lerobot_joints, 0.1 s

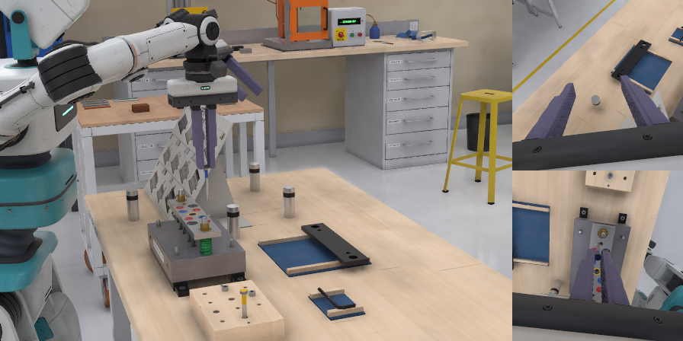R joints 121 41 -102 93 -67 98 -57, 464 -214 253, 0 0 -100, -95 -30 0, 10. L joints 93 61 -65 114 81 -69 -153, 555 192 322, 67 -37 -64, -48 -88 0, 72. Torso joints 377. Base. Camera 557 -1681 636, 0 96 -27, 100 -1 -3
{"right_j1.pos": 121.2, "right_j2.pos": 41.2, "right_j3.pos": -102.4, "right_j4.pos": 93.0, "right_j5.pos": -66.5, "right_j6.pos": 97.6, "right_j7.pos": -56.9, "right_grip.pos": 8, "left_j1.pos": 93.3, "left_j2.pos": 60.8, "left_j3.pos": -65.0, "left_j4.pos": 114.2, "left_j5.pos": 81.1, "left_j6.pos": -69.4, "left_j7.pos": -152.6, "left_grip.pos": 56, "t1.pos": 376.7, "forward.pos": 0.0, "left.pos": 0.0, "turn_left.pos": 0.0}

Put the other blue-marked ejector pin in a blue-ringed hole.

{"right_j1.pos": 119.9, "right_j2.pos": 37.1, "right_j3.pos": -101.1, "right_j4.pos": 95.4, "right_j5.pos": -65.6, "right_j6.pos": 95.1, "right_j7.pos": -50.5, "right_grip.pos": 0, "left_j1.pos": 93.3, "left_j2.pos": 60.8, "left_j3.pos": -65.0, "left_j4.pos": 114.2, "left_j5.pos": 81.1, "left_j6.pos": -69.4, "left_j7.pos": -152.6, "left_grip.pos": 56, "t1.pos": 376.6, "forward.pos": 0.0, "left.pos": 0.1, "turn_left.pos": 0.0}
